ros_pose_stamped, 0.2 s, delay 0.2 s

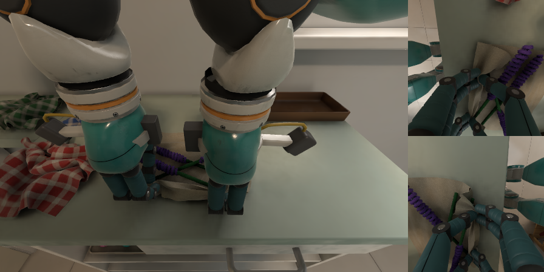R 311 -26 825, 1 0 -100, -100 2 -1, 0, tips 0 -6 144, 12 6 146, -12 6 146. L 321 92 825, -1 0 -100, 100 -1 -1, 0, tips 0 13 144, 12 0 146, -12 0 146. Base. Head 0 42. Camera 192 0 1050, 74 0 -67, 0 -100 0
right_pose: {position: {x: 0.3105, y: -0.0261, z: 0.8249}, orientation: {x: -0.701, y: 0.713, z: -0.001, w: 0.004}}
right_gripper: {position: 0.0000}
right_thumb: {thumb_x: 0.0000, thumb_y: -0.0063, thumb_z: 0.1443}
right_index: {index_x: 0.0115, index_y: 0.0061, index_z: 0.1455}
right_middle: {middle_x: -0.0115, middle_y: 0.0064, middle_z: 0.1459}
left_pose: {position: {x: 0.3211, y: 0.0916, z: 0.8252}, orientation: {x: -0.711, y: -0.703, z: 0.001, w: 0.004}}
left_gripper: {position: 0.0000}
left_thumb: {thumb_x: 0.0000, thumb_y: 0.0131, thumb_z: 0.1444}
left_index: {index_x: 0.0115, index_y: 0.0004, index_z: 0.1460}
left_middle: {middle_x: -0.0115, middle_y: 0.0004, middle_z: 0.1459}
base: {forward: 0.0000, left: 0.0000, turn_left: 0.000}
head: {pan: -0.002, tilt: 0.733}

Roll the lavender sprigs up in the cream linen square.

right_pose: {position: {x: 0.3089, y: -0.0260, z: 0.8209}, orientation: {x: -0.701, y: 0.713, z: -0.001, w: 0.004}}
right_gripper: {position: 0.0218}
right_thumb: {thumb_x: 0.0000, thumb_y: -0.0214, thumb_z: 0.1454}
right_index: {index_x: 0.0115, index_y: 0.0197, index_z: 0.1468}
right_middle: {middle_x: -0.0115, middle_y: 0.0197, middle_z: 0.1470}
left_pose: {position: {x: 0.3229, y: 0.0916, z: 0.8214}, orientation: {x: -0.711, y: -0.703, z: 0.002, w: 0.005}}
left_gripper: {position: 0.0220}
left_thumb: {thumb_x: 0.0000, thumb_y: 0.0210, thumb_z: 0.1457}
left_index: {index_x: 0.0115, index_y: -0.0202, index_z: 0.1469}
left_middle: {middle_x: -0.0115, middle_y: -0.0201, middle_z: 0.1467}
